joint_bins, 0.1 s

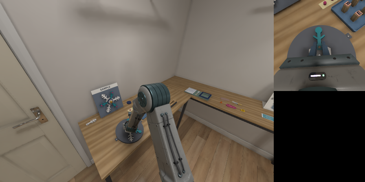R joints -18 34 10 127 -147 27 -22, 558 205 828, 66 13 -74, 19 -98 0, 17. Torso joints 467. Base. Head -1 31. Camera 13 148 1502, 86 -2 -51, -2 -100 0

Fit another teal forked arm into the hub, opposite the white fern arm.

128 128 128 128 128 129 128 63 128 128 128 128 128 128
